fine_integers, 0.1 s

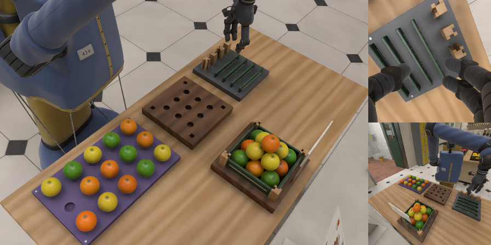R 609 291 141, -4 1 -100, -74 67 3, 48, tips 0 -40 177, 15 31 178, -15 31 178. Base. Camera 914 -778 945, -26 58 -77, 87 49 8
60879,29133,14070,12547,-28457,-364,4816,0,-3978,17708,1517,3088,17838,-1517,3088,17838,0,0,0

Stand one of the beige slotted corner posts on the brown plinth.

58412,34568,11973,13875,-27787,-496,3962,0,-3247,17607,1517,2686,17737,-1517,2686,17737,1,-1,-1
